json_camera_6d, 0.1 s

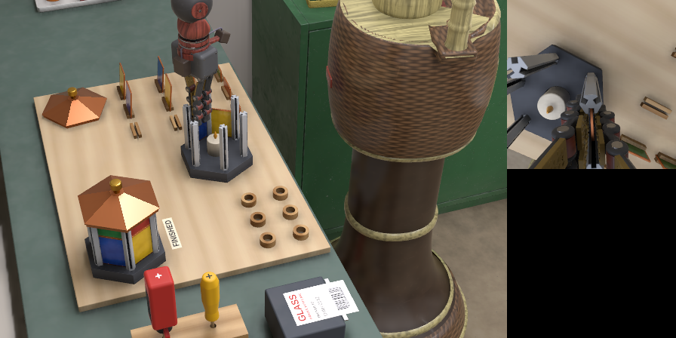R -121 -118 1836, 0 76 65, -74 -43 51, 7. Base. Camera 2111, 0 -76 -65
{"arm": {"position": [-0.121, -0.118, 1.836], "rotation": [-0.672, 0.479, -0.565, -0.741, -0.435, 0.512], "gripper": 0.007}, "base": [0.000, 0.000, 0.000]}

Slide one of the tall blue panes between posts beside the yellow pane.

{"arm": {"position": [-0.122, -0.117, 1.837], "rotation": [-0.672, 0.480, -0.564, -0.740, -0.435, 0.512], "gripper": 0.014}, "base": [0.000, 0.000, 0.000]}
